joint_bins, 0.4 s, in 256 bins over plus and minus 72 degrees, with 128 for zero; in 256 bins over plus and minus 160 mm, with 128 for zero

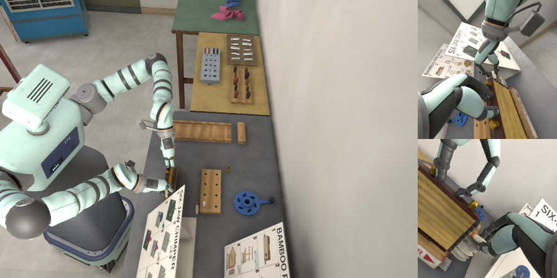R joints 134 44 -111 114 61 -56 126, 551 34 126, 23 18 -96, 91 31 27, 6, tips 12 29 105, 19 47 106, 4 48 105. L joints 110 77 -77 115 118 -67 34, 511 133 172, -4 4 -100, -64 76 6, 20, tips 13 -23 105, 18 -56 105, 4 -56 105. Torso joints 138. Base. Camera 837 -374 1063, -20 59 -78, 93 37 5

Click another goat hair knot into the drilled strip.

131 123 127 128 135 119 136 0 128 128 128 128 128 128 128 128 128 128 128 128 128 128 128 128 85 128 128 128 128 128 128 128 128 128 128 128 128 128
